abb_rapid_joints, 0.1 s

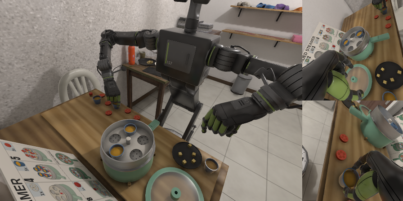R joints 66 77 -89 123 90 -41 -28, 351 -225 870, 0 0 -100, 39 92 0, 28, tips 15 18 124, 15 75 125, 7 45 63, -10 42 56, -22 42 51. L joints 95 81 -80 109 115 -71 -32, 408 312 1069, 1 0 -100, -50 86 -1, 39, tips 15 -10 124, 15 -84 125, 6 -43 74, -10 -40 66, -21 -39 59. Torso joints 425. Base. Camera 772 302 1378, -67 -45 -59, -60 80 8
T_ROB_R: MoveAbsJ [66.1,77.3,-88.5,123.4,90.5,-40.6,-28.5], vmax, fine, tool0;
T_ROB_R: g_MoveTo 27.6;
T_ROB_R: Set_thumb [14.8,17.6,124.2];
T_ROB_R: Set_index [14.9,75.0,125.2];
T_ROB_R: Set_middle [6.6,45.3,62.6];
T_ROB_R: Set_ring [-10.0,42.3,56.1];
T_ROB_R: Set_little [-21.9,41.6,50.5];
T_ROB_L: MoveAbsJ [94.7,81.4,-79.8,109.4,114.7,-71.0,-32.3], vmax, fine, tool0;
T_ROB_L: g_MoveTo 38.7;
T_ROB_L: Set_thumb [14.8,-9.7,124.3];
T_ROB_L: Set_index [15.3,-83.6,125.4];
T_ROB_L: Set_middle [6.5,-43.3,74.4];
T_ROB_L: Set_ring [-9.7,-40.5,66.0];
T_ROB_L: Set_little [-21.4,-39.4,59.4];
Set_torso [424.7];
Set_base [0.0,0.0,0.0];

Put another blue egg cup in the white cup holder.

T_ROB_R: MoveAbsJ [70.5,78.2,-89.9,124.6,92.4,-42.5,-27.9], vmax, fine, tool0;
T_ROB_R: g_MoveTo 12.2;
T_ROB_R: Set_thumb [15.2,29.3,122.1];
T_ROB_R: Set_index [16.1,63.9,123.4];
T_ROB_R: Set_middle [6.6,45.4,62.4];
T_ROB_R: Set_ring [-10.4,41.9,56.7];
T_ROB_R: Set_little [-21.5,41.7,50.3];
T_ROB_L: MoveAbsJ [94.6,81.5,-79.9,109.5,114.7,-70.9,-32.3], vmax, fine, tool0;
T_ROB_L: Set_thumb [15.0,-10.3,124.3];
T_ROB_L: Set_index [15.4,-83.8,125.4];
T_ROB_L: Set_middle [6.5,-43.2,74.4];
T_ROB_L: Set_ring [-9.7,-40.5,65.6];
T_ROB_L: Set_little [-21.1,-39.3,58.8];
